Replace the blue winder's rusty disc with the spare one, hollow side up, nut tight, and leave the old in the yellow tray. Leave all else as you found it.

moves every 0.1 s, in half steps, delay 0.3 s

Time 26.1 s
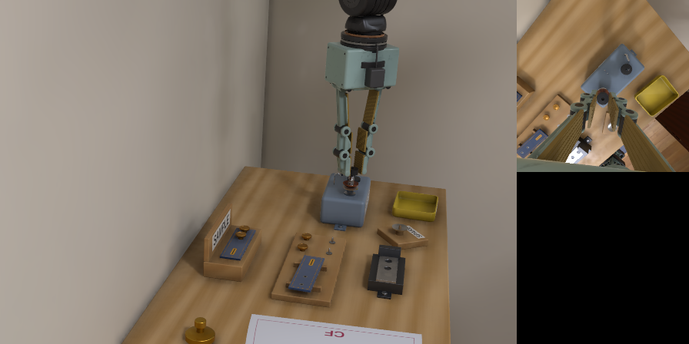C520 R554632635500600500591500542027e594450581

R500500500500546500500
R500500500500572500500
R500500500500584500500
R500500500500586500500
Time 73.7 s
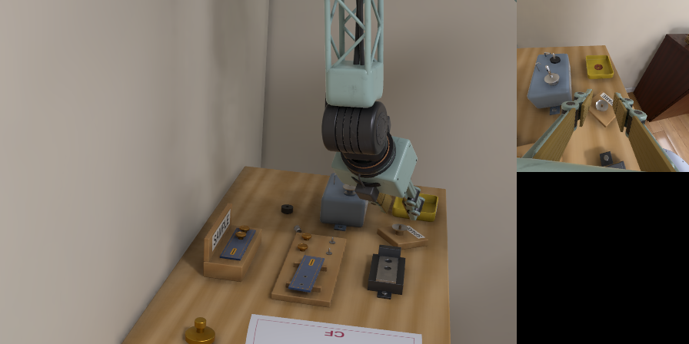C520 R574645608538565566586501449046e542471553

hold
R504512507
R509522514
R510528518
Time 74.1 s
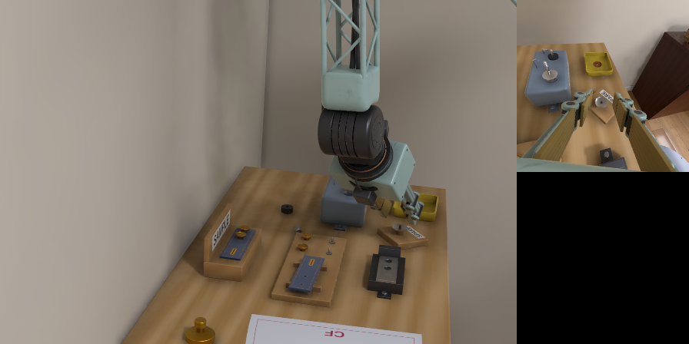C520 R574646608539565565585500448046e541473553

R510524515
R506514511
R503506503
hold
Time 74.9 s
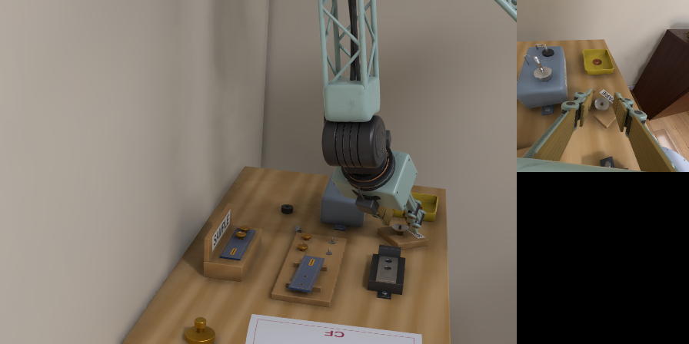C520 R576652611539565565585500448046e538478559

hold
hold
hold
hold
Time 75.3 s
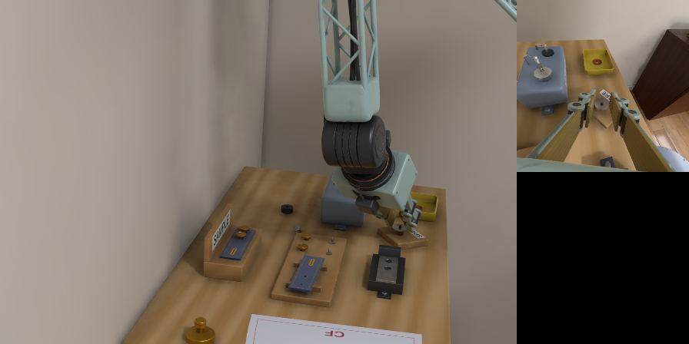C520 R576652611540565565585500448031e538478559

R500480500500500500490
R497458503500496500500
R486442514498486501500
R469438531500474500500
R454436545502466499500
R445436553503460500500
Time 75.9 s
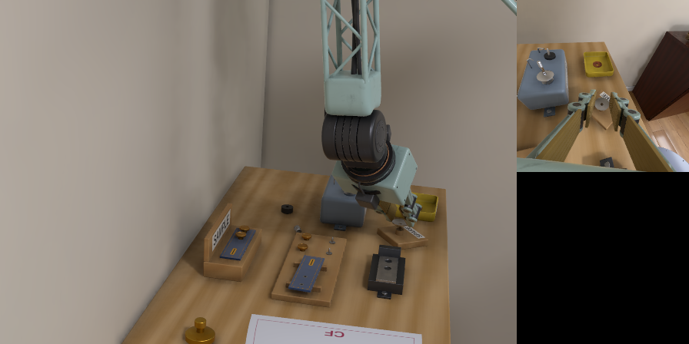C520 R576647611539565565586500449030e541474557

R440440560503458503500
R437448562503458503500
R441464557503462503500
R449480548504468502500
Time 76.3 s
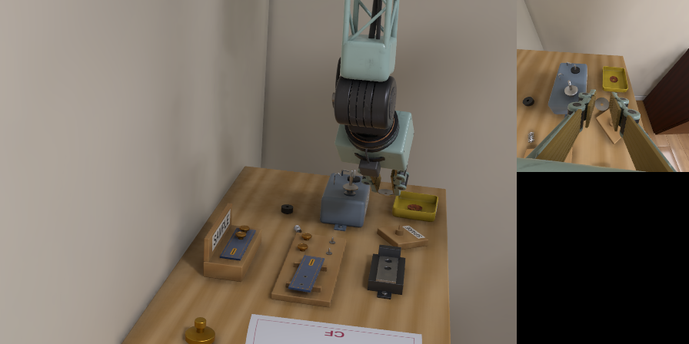C520 R568634620524566571595499469030e555461556

R469500528503480503500
R485516510501490502500
R496516501
hold
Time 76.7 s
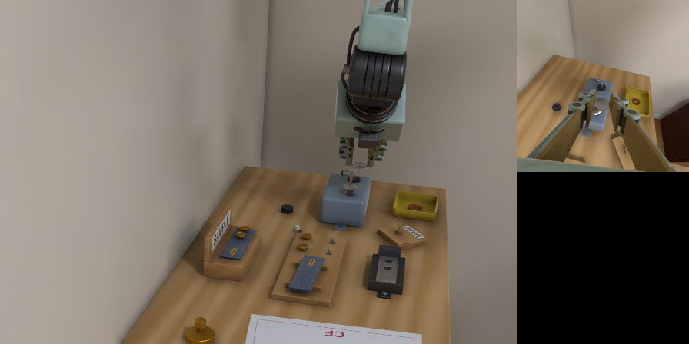C520 R556626631505566575600499494030e567454559

hold
hold
hold
R501502502
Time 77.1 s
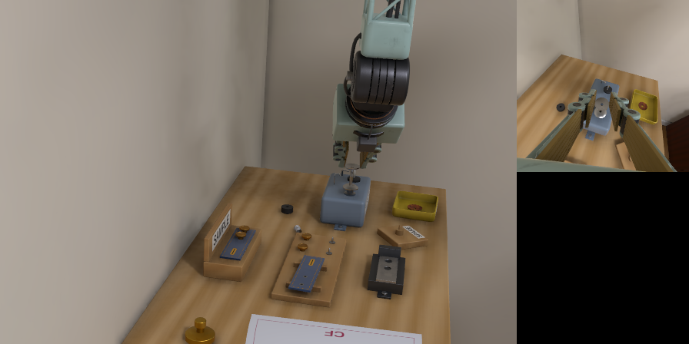C520 R554628633502565576600500498030e565456561

hold
R498506501
R500510500
R500512500
R500510500
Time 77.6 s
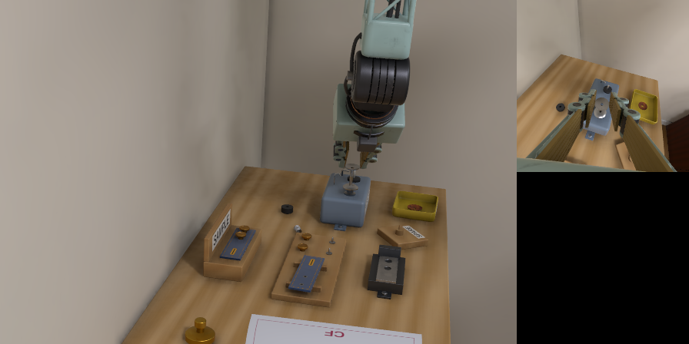C520 R554629633502566575600500498030e565456561

R500510500
R500510500
R500510500
R500510500
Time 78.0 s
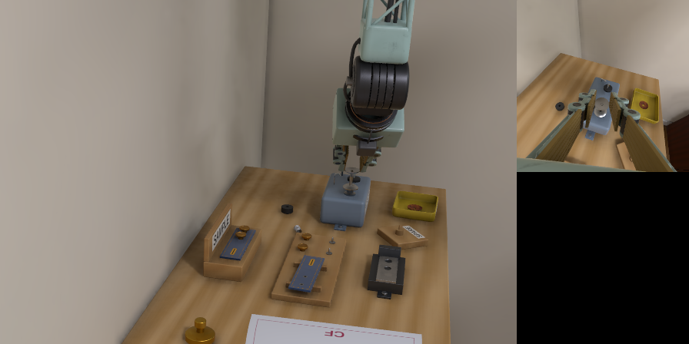C520 R554631633502566575600500498030e563458563

R500512500
R500512500
R500510500
R500510500
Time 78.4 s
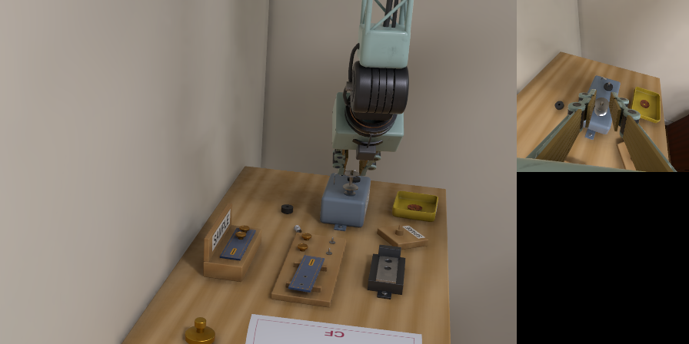C520 R554633633502566575600500498030e562460564

R500510500
R500510500
R500512500
R500510500
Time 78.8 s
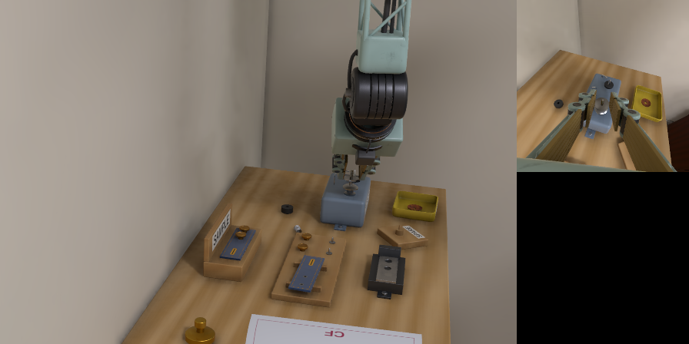C520 R554635633502566575600500498030e559462565

R500506500
hold
hold
hold
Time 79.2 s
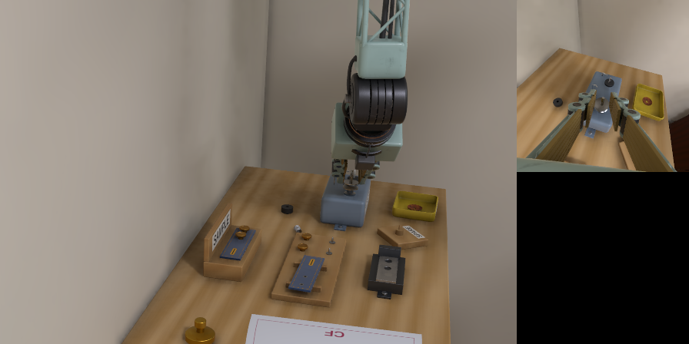C520 R554637633502566575600500498030e557464566

R500500500500500500512
hold
hold
hold
hold
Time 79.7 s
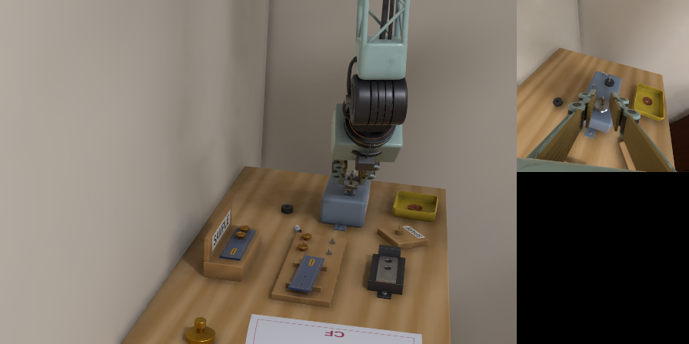C520 R554638633502566575600500498030e557464566

hold
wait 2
R499480498
R496460495500498500487
R484450487501496502500
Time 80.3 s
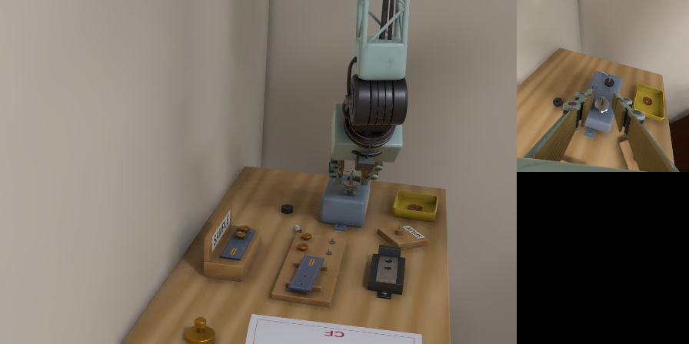C520 R554638633502566575600500498042e557464566

R465460477501492502500
R439478457502486499500
R420492444502482499500
R412508440502478499500
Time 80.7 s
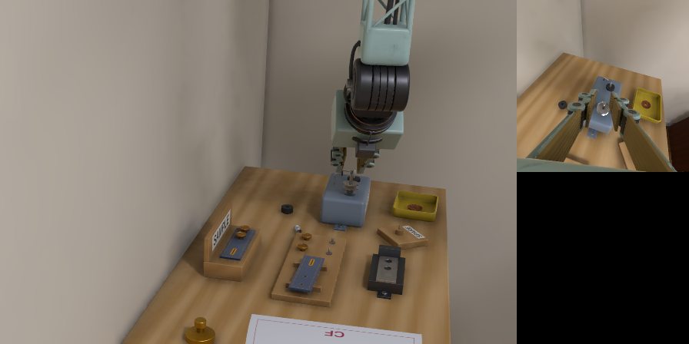C520 R552630631500565576600501500029e562458562

R420520444502478499500
R439540457500482500500
R457560470500488503500
R480576488
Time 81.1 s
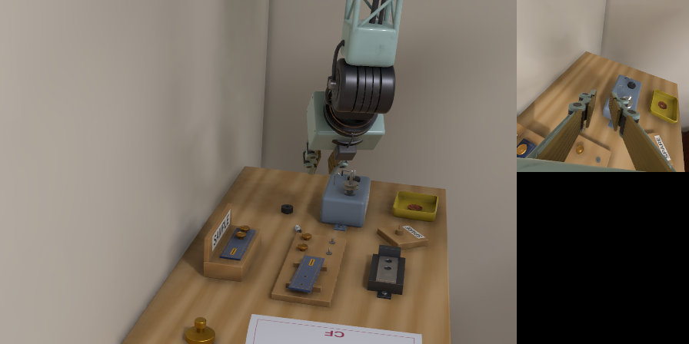C520 R536629620491564576599499513030e558457551

R492582494
R499572498
R502554499
R500528500
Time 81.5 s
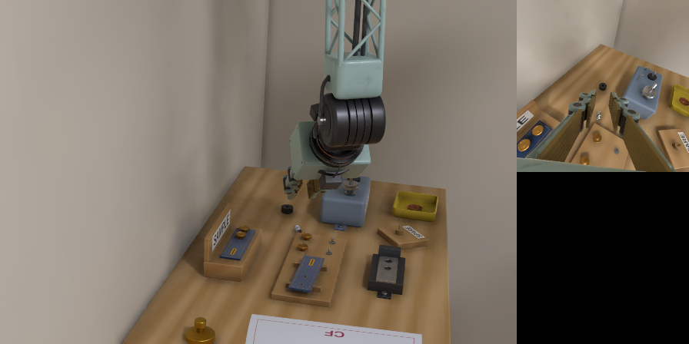C520 R528642615485564576598499519030e545467549

R501510502
hold
hold
R500514500500502500500
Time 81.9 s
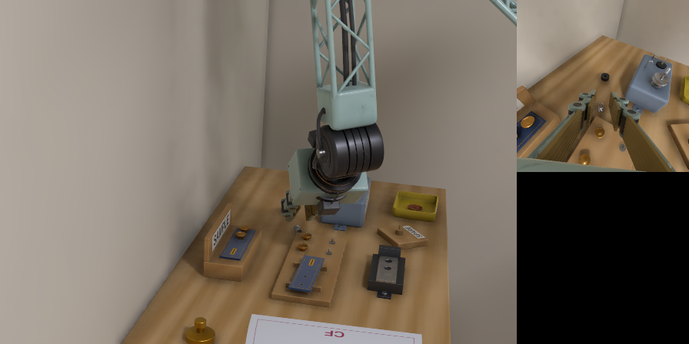C520 R528651615485564575598500520030e535479553

R500528500500504500500
R497534500
R500526500
R502514499
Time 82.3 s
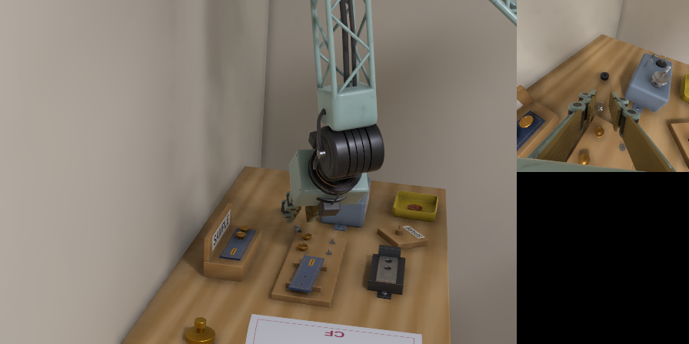C520 R528653615485564575598500519030e534480554

hold
hold
R500500500500500500480
hold
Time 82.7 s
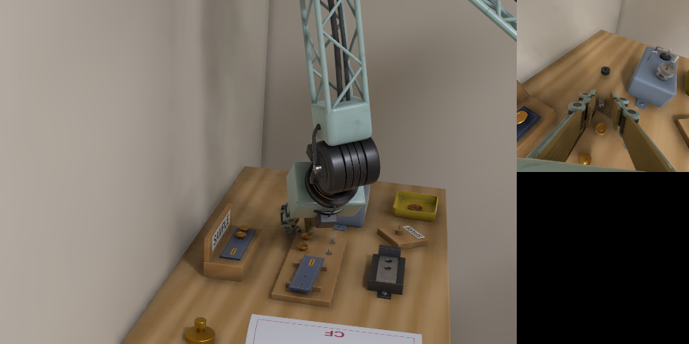C520 R528658615486564576598500518030e530486555

hold
hold
hold
R500500500500500500497
hold
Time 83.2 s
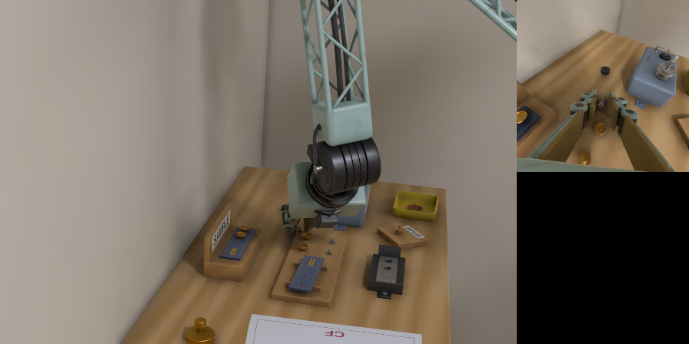C520 R528658615486564576598500518018e530486555

hold
R500478500
R500456500497500500500
R499442498490500498500
R500442500482500497500
R501440502475500495500
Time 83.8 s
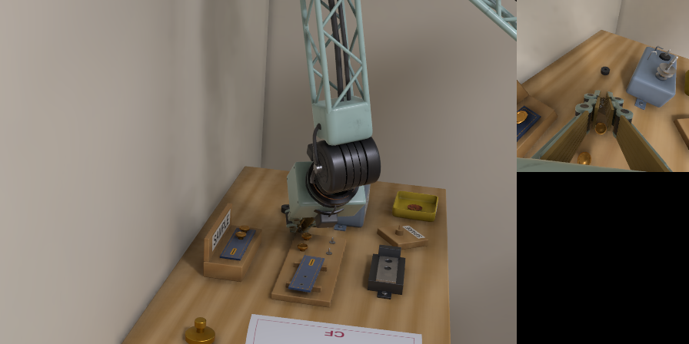C520 R528656615486564576598500518011e531485554

R503438500471498493500
R501442502468498493500
R503448503469498494500
R505456506472498494500
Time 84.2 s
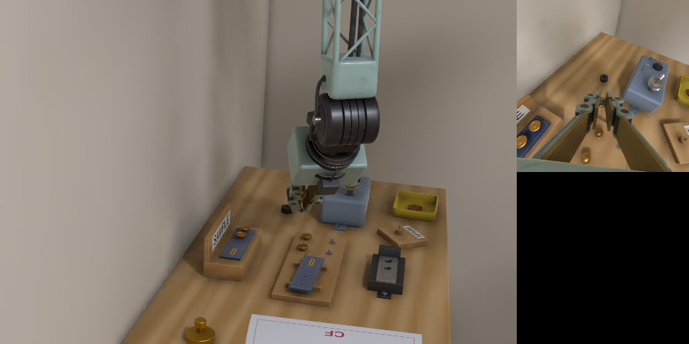C520 R528644615488572569598499518011e548466552

R506468508475500495500
R509476511478500495500
R509484511481500495500
R510488510482498497500
